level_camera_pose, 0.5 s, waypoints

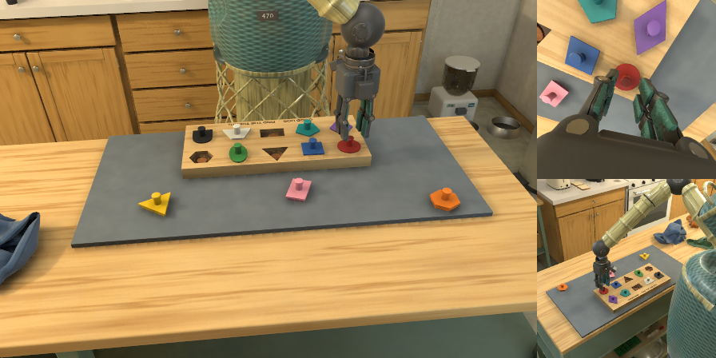R 177 547 919, 0 100 0, 97 0 25, 36. Base. Camera 645, -1 60 80, 100 2 0
R544637480500600500597500525036 B500500500

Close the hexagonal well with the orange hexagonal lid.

R561624460500600500597500525050
